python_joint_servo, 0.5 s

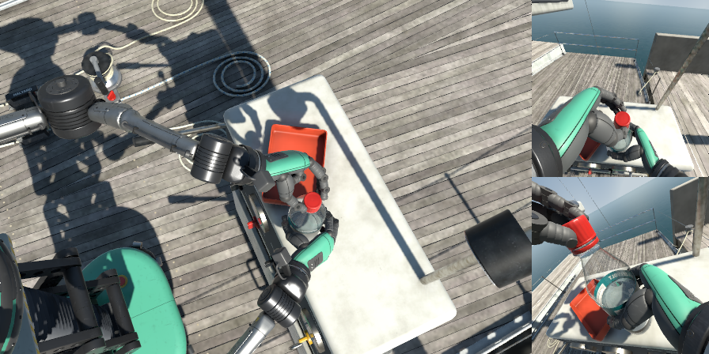R joints 45 30 -40 76 -111 34 -133, 656 -76 117, 15 85 -50, 98 -19 -1, 60, tips 13 5 124, 21 79 126, 4 82 125, -13 84 121, -28 79 109. L joints 80 10 -63 73 39 -68 92, 649 -88 264, 22 -59 -78, -93 -36 2, 27, tips 10 -27 123, 25 -68 125, 7 -70 126, -10 -41 57, -22 -41 52. Torso joints 339. Camera 471 -287 1065, 14 32 -94, 91 -41 0
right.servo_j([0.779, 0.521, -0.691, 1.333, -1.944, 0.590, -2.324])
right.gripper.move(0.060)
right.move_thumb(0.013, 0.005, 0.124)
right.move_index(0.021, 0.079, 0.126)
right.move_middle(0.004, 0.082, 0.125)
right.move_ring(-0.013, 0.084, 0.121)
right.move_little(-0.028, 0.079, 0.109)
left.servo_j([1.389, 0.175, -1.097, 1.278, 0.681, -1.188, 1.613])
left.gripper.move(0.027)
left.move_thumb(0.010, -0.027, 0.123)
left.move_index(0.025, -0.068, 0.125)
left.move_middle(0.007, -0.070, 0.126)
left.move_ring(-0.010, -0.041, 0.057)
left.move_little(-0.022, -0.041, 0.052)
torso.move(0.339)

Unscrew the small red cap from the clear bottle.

right.servo_j([0.711, 0.508, -0.653, 1.447, -2.327, 0.590, -1.960])
right.gripper.move(0.046)
right.move_thumb(0.016, 0.037, 0.120)
right.move_index(0.021, 0.061, 0.123)
right.move_middle(0.005, 0.071, 0.123)
right.move_ring(-0.012, 0.080, 0.121)
right.move_little(-0.026, 0.074, 0.109)
left.servo_j([1.567, -0.156, -1.328, 0.954, 0.500, -1.634, 2.330])
left.gripper.move(0.012)
left.move_thumb(0.020, -0.049, 0.117)
left.move_index(0.022, -0.056, 0.122)
left.move_middle(0.006, -0.056, 0.121)
left.move_ring(-0.010, -0.043, 0.055)
left.move_little(-0.022, -0.042, 0.051)
